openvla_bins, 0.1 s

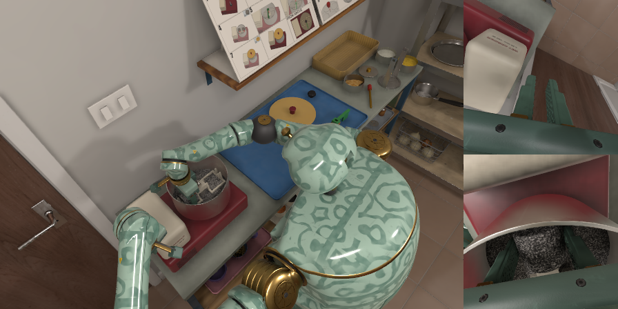R -151 146 1075, 8 61 79, -68 -55 49, 58. L -216 264 824, -9 52 85, -52 70 -49, 16. Base. Camera 1078, -8 -61 -79

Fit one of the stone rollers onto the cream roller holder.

128 128 128 128 128 128 167 128 128 128 128 128 128 37 128 128 128
